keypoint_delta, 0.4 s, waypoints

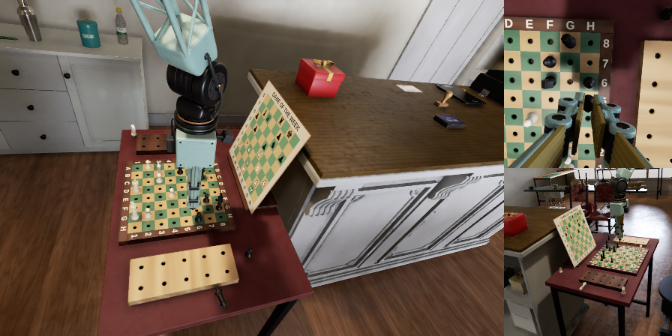R -62 542 464, 1 100 -1, 18 -1 -98, 11. Base. Camera 662, 12 65 75, 98 -19 0

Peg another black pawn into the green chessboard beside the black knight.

R456498593503500498493501506 B500500500
